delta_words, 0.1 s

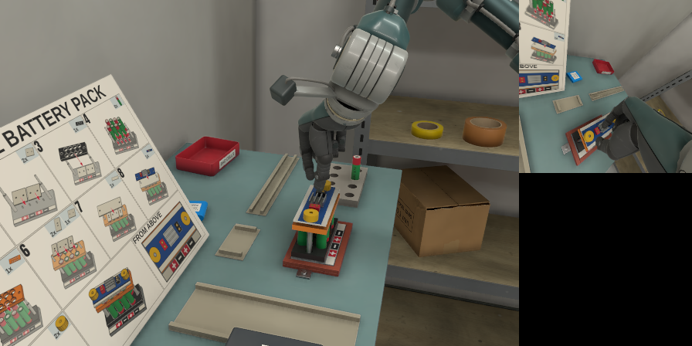R 85 356 718, 0 100 1, -29 -1 96, 8, tips 15 30 124, 15 63 125, 6 44 74, -10 40 66, -21 39 59. Base. Camera 517, 0 44 90, 100 0 0

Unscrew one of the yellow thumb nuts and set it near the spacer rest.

R left 1 down 14 close 7t500505500i500495500m500500500r500500500l499500500 B500500500
